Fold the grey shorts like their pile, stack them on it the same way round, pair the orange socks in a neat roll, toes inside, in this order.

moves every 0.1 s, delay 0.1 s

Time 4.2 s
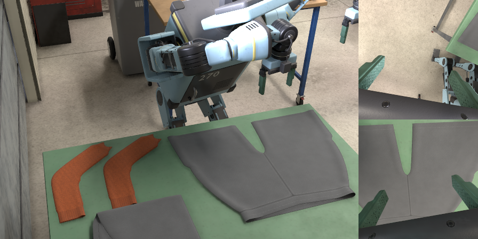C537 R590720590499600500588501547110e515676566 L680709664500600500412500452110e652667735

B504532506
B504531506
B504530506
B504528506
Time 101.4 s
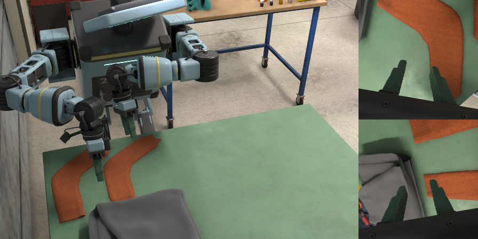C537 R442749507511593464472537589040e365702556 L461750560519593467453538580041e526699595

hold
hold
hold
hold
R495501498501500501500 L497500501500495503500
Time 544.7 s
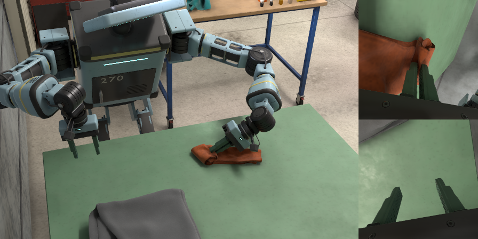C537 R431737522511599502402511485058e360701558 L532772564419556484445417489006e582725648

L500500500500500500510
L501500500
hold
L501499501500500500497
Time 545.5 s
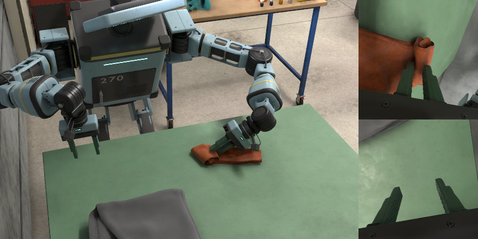C537 R431737522511599502402511485058e360701558 L533772564419556484445417489021e582725648

L502498500500500499503
L502498501
L502498501501500499504
L504498501501500498500
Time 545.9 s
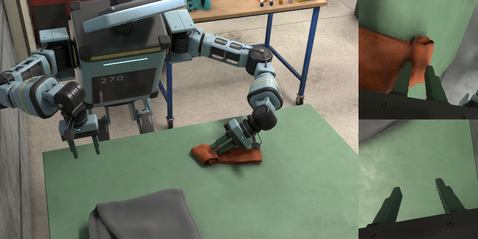C537 R431737522511599502402511485058e360701558 L534771565419557485444418489028e582724648

L505498500500500497504
L505497501500500497500
L505496501501500496503
L506496501501500495500
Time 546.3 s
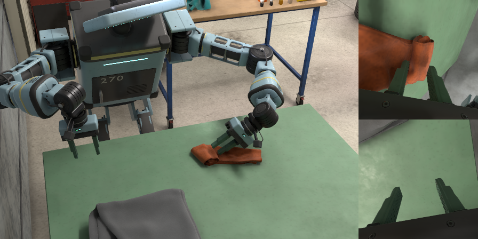C537 R431737522511599502402511485058e360701558 L536770565422560485441420488035e583723649

L505496501501500495503
L505496501501500495500
L504496501501500495503
L504494501501500495500
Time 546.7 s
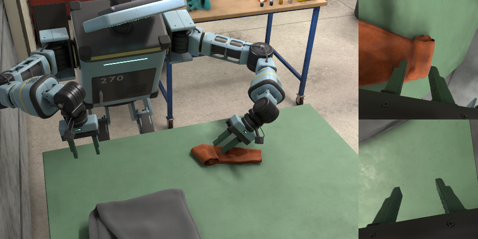C537 R431737522511599502402511485058e360701558 L538768565426566486435425487041e583720649

L504494501501500494503
L504494501501500493500
L502494501501500493500
L501494500501500493500
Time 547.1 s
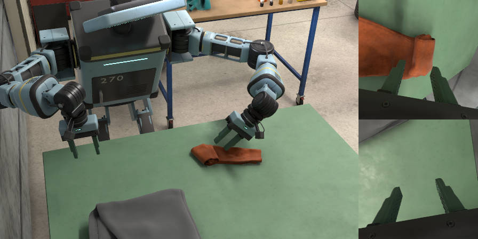C537 R431737522511599502402511485058e360701558 L540766566433573487428432486044e583717649

L501494500502500493504e499489496
L500494500502500493500
L499493500501500493500
L499494500501500492500
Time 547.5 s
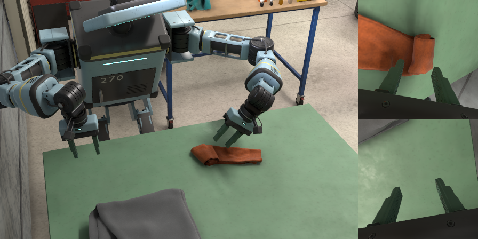C537 R431737522511599502402511485058e360701558 L540763566441580489421440485048e583713648

L498494500502500492504
L497494500502500492500
L497494499501500492500
L498496500501500495500
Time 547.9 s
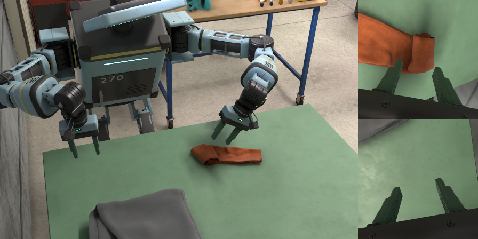C537 R431737522511599502402511485058e360701558 L539760566451587491415450483052e583710646

L500499500
hold
hold
L493500499501497494500
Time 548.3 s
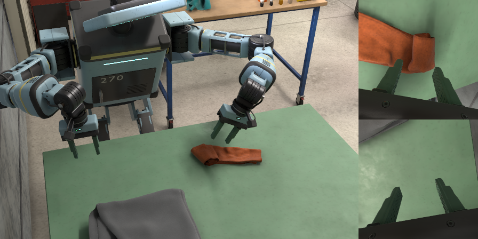C537 R431737522511599502402511485058e360701558 L539760566454588491413453483052e582709645

L487501498502495488500
L485501497503495486500
L486501498503494487503e491486482
L487501498503494487500e489486481
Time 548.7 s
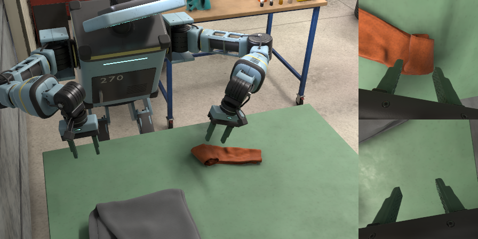C537 R431737522511599502402511485058e360701558 L534760565470595492408469475053e580706641

L488501497504495487500e487487479
L488502496504496487500
L488503495504496487500
L488504495505495486500
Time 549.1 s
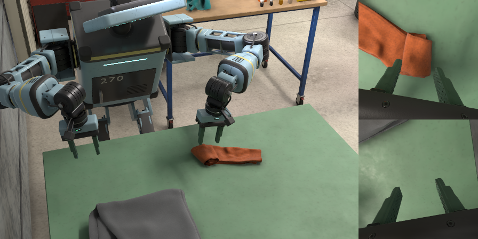C537 R431737522511599502402511485058e360701558 L528761563489599496406489467055e575700632

L488505496506495486497
L489506496505496487500
L490507496504497488500
L493508497504498491500
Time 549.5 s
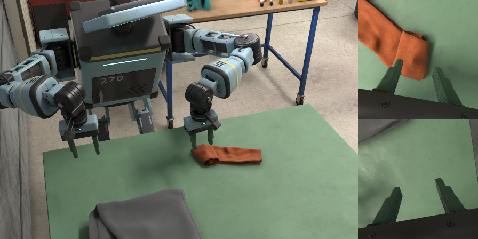C537 R431737521511599502402511485058e360701558 L523763561510599504408511461052e566697621

L495508498503498493500
L498508499502499496500
L499508499501500498500e495498496
L500508500e497501497
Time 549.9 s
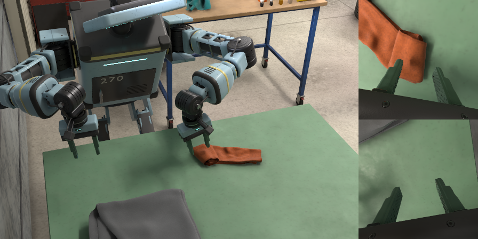C537 R431737522511599502402511485058e360701558 L521767561518598509411520460052e559697614

Re499497500 L500508500500500499500e498502498
L500509500500500499500e498505497
L500507499500500499500
L500509501501500498500
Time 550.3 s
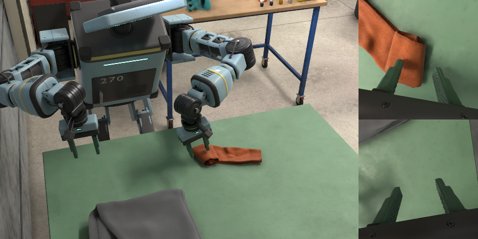C537 R431737522511599502402511485058e360700558 L521771560520598509411522460052e558697613

L500508500
L500509500501500498500
L500508500
L500506500501500498500
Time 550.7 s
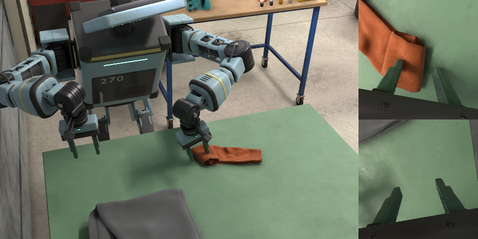C537 R431737522511599502402511485058e360701558 L521774561523597510412525460052e557700612

L501504500501500498493
L501502500501500497500
L502501501501500497493
L503501501502500496493
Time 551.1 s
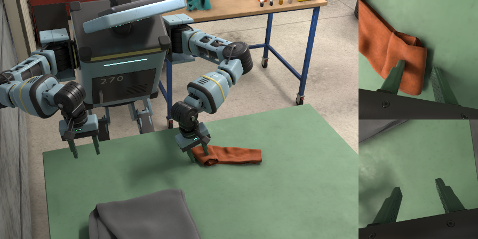C537 R431737522511599502402511485058e360701558 L521776561527596512413529461044e556700610

L504501502502500495500
L503500502502500495494
L504499501502500496500
L503500501502500495493
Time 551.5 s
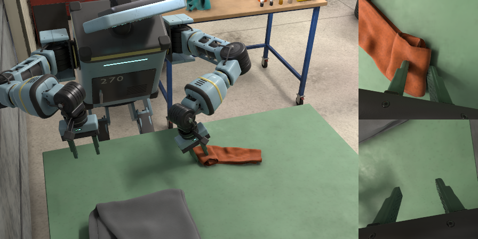C537 R431737522511599502402511485058e360701558 L523776561533593515415536462032e554700609

L503500501502500494500
L503499501503500494495
L503499501503500495500
L503500501502500496494
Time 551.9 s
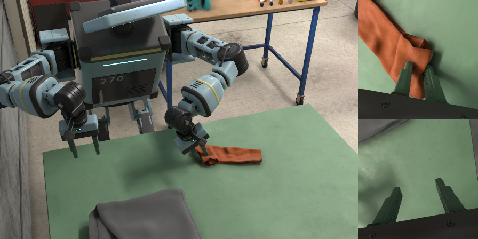C537 R431737522511599502402511485058e360701558 L524775562541589518418545463021e551700607

L502500501501500497500
L501500501
hold
L501500500500500500494
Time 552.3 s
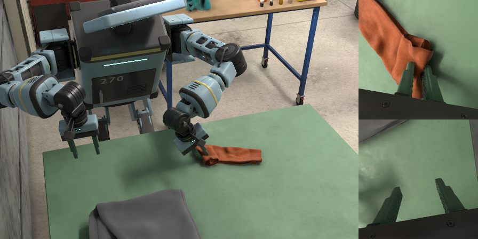C537 R431737522511599502402511485058e360701558 L525775562544588520420548464015e549700606

hold
hold
hold
L500500501500500500497
hold
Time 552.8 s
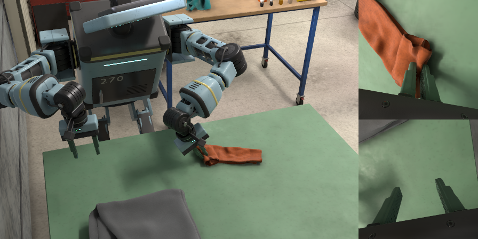C537 R431737522511599502402511485058e360701558 L525775562544588520420548464007e549700606

L501500500
hold
L500500500500500500497
hold
L500501500500500500504
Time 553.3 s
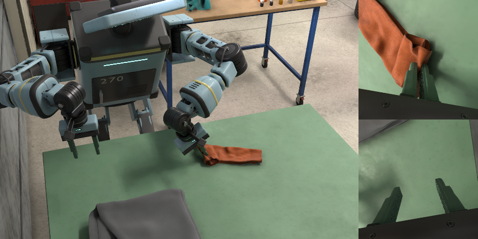C537 R431737522511599502402511485058e360701558 L525775562544588520420548464006e549700606

hold
hold
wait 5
L502498501499501503500e505496504
L503495501497502506500e513494510
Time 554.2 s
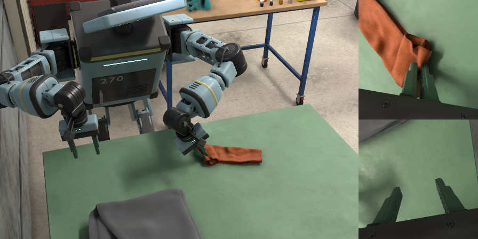C537 R431737522511599502402511485058e360701558 L525775562544588519420548464007e549700606

L504494502496502509500e518494514
L503495502496502510500
L504494501496503510500
L505495501497503510500
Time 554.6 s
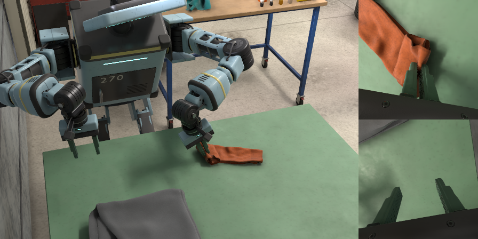C537 R431737522511599502402511485058e360700558 L527772563532594513413535464006e556697611

L505494502496503512500
L506494502496504513500
L507494502496504514500
L508494502496505515500
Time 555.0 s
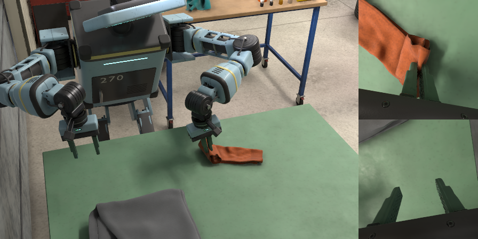C537 R431737522511599502402511485058e360700558 L529770564515599506407516468006e565698620

L508495502495505515500
L508497503495505515500
L508498502495505516500
L509499501496505516500
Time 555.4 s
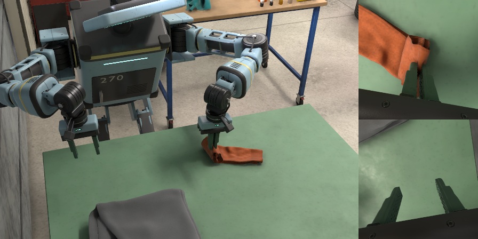C537 R431737522511599502402511485058e360700558 L533768565493600498404492475006e574701631

L509500501497505516500e512510520
L508500501497506517500e509509516
L509499501497506517500
L509499500498505516500
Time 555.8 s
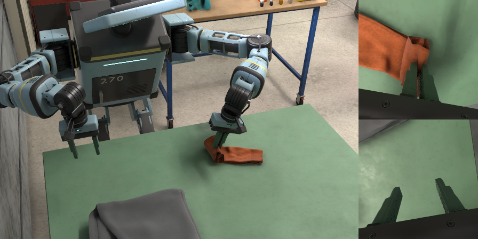C537 R431737522511599502402511485058e360701558 L537767565468594494407467483006e580706640

L506501501499503510500
hold
hold
hold
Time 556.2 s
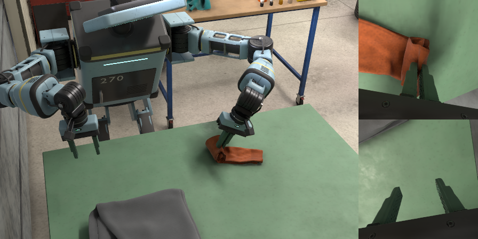C537 R431737522511599502402511485058e360700558 L539767565456590494411456487006e581710643

hold
hold
hold
L503501500499502506500
L505502500498504512500
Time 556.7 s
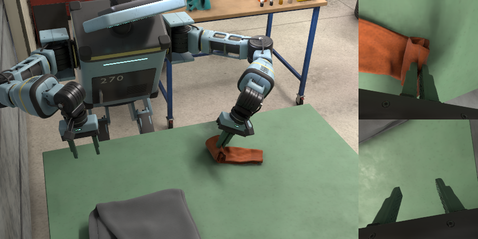C537 R431737522511599502402511485058e360700558 L539767565456589494411455488006e581710643

L507502501499504513500
L506502501499504512500
L506502500499504512500
L506502500499503511500
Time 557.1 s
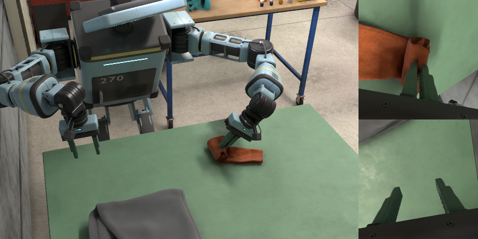C537 R431737522511599502402511485058e360700558 L542768566439579496421439494006e582714644

L505502501499503510500
L505502501500503510500
L505503500500503509500
L504503500500503509500
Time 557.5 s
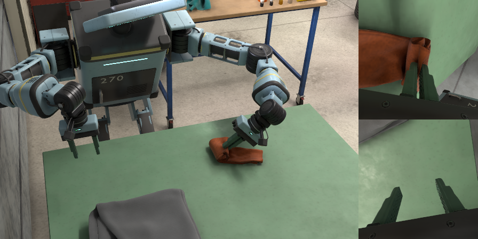C537 R431737522511599502402511485058e360700558 L544769566427569498431427498006e581719644

L504503500500502508500
L504503500500502508500
L504503500500502507500
L504504500500502506500
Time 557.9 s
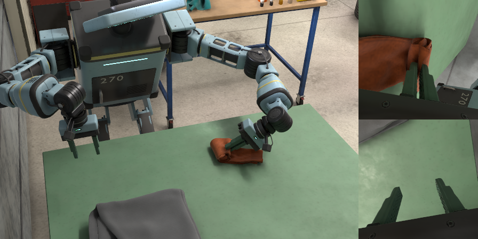C537 R431737522511599502402511485058e360700558 L546771566419559501441419500006e580722641

hold
hold
L500500501500500500500
hold
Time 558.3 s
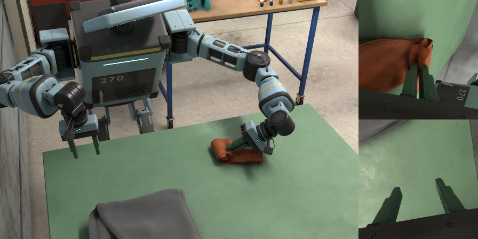C537 R431737522511599502402511485058e360700558 L547771566417556502444417501006e579724639

hold
L502501499500499501500
L505501499500497501500e501498501
L505501500500497501500
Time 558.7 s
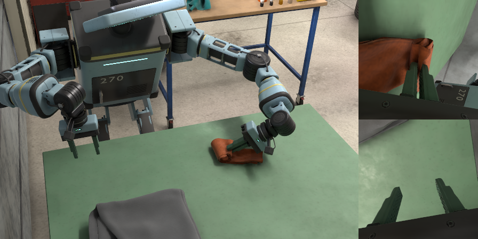C537 R431737522511599502402511485058e360700558 L548772566417555501445417500006e579725640

L504500500500497501500
L503501499
L503500499500499500510
L502500500
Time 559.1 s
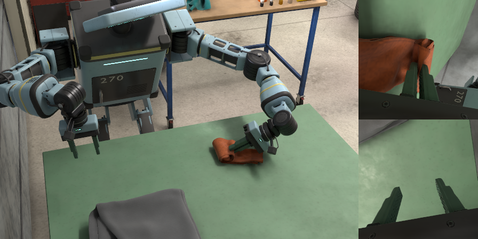C537 R431737522511599502402511485058e360700558 L550772566416555498445416498009e579724641

L502500500
L502500500500500500497
L501499500
L501499500500500500504
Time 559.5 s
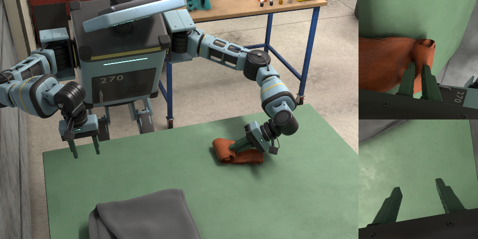C537 R431737522511599502402511485058e360700558 L550772566416555497445416498013e579724641

L502499500500500500508
L502499500500500499500
L502498500500500498503
L502498500500500498500
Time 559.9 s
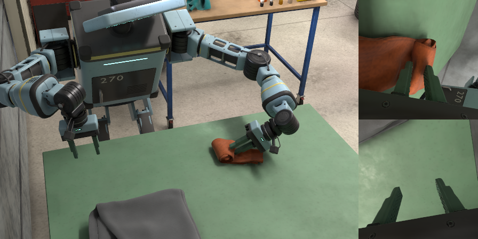C537 R431737522511599502402511485058e360700558 L551771566417556497445417498024e579724641

L502498500500500498504
L503498500500500497500
L504498500500500497504
L505497500500500496500
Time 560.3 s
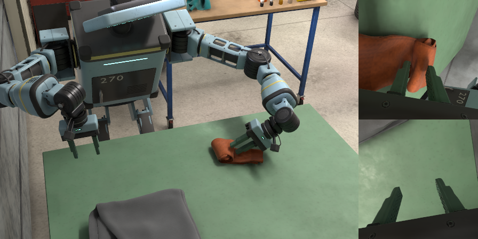C537 R431737522511599502402511485058e360700558 L552770566419559497441419498032e580723641

L506497501500500495503
L506496501500500495500
L505496500500500495503
L505496500501500495500
